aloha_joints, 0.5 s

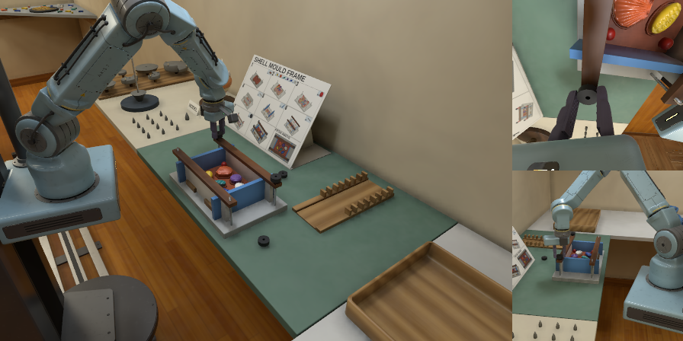R joints 29 41 50 117 -61 52 -89, 506 53 122, 0 -1 -100, -81 -58 0, 27. Torso joints 509. Base. Camera 265 -961 657, 29 78 -55, 94 -35 0
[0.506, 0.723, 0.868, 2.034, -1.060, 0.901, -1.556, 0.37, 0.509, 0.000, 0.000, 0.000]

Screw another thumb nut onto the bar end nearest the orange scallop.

[0.310, 0.636, 0.621, 2.028, -0.801, 0.776, -0.625, 0.00, 0.510, 0.000, 0.000, 0.000]
